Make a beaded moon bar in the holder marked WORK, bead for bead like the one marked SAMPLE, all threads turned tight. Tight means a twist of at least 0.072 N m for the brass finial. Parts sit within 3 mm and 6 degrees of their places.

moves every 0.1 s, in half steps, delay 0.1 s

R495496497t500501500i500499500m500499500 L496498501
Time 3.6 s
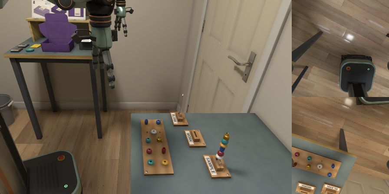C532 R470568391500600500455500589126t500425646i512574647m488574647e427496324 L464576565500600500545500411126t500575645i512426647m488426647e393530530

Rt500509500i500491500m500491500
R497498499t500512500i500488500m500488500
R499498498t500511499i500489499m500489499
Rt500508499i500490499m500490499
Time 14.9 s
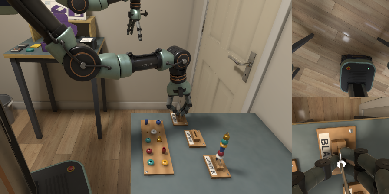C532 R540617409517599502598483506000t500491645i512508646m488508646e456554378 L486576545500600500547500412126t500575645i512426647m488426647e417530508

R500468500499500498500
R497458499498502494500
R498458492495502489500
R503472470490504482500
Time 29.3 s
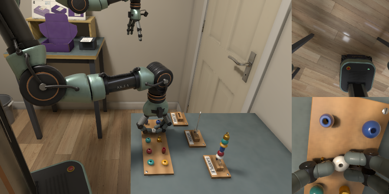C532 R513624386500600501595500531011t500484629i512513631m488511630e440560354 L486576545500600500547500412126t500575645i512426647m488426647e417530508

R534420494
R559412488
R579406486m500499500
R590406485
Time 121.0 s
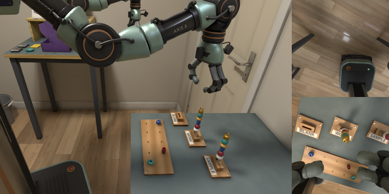C532 R548574383500600500546500411040t500471630i512528631m488528631e474537362 L486576545500600500547500412126t500575645i512426647m488426647e417530508

hold
hold
hold
hold
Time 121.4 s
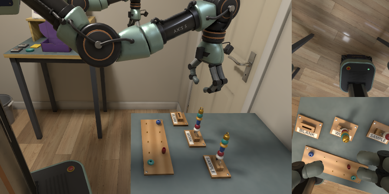C532 R548574383500600500546500411040t500471630i512528631m488528631e474537362 L486576545500600500547500412126t500575645i512426647m488426647e417530508

done
